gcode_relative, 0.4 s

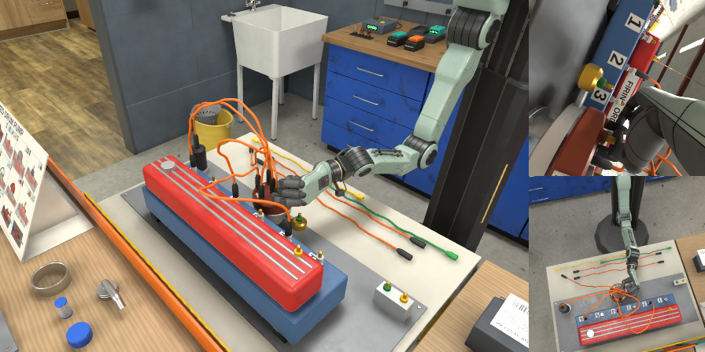R 753 195 948, 88 -44 -18, 46 88 11, 0, tips 22 44 126, 24 72 131, 8 54 75, -14 52 68. Base. Camera 982 1008 1618, -20 -78 -59, -97 25 -1

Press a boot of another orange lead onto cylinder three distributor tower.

G91 G1 X-0.9 Y-1.1 Z0.0 A0.1 B-0.1 C-5.7 S0.0
